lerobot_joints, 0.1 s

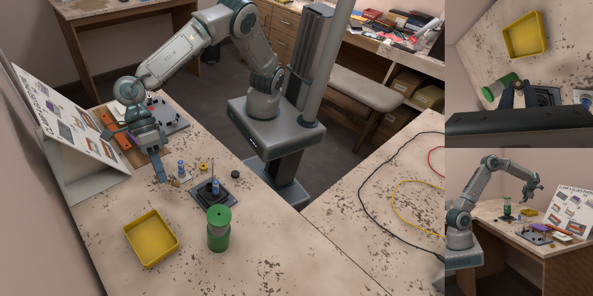R joints -29 34 -14 82 -127 -67 -6, 586 336 994, -6 64 -77, -1 -77 -64, 16. Torso joints 434. Camera 645 785 1532, -32 -63 -70, -90 43 3
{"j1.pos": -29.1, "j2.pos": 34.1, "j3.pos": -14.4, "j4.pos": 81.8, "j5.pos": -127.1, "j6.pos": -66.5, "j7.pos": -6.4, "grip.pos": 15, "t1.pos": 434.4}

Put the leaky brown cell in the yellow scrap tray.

{"j1.pos": -31.5, "j2.pos": 41.2, "j3.pos": -18.0, "j4.pos": 72.4, "j5.pos": -125.5, "j6.pos": -69.3, "j7.pos": 21.2, "grip.pos": 0, "t1.pos": 434.4}
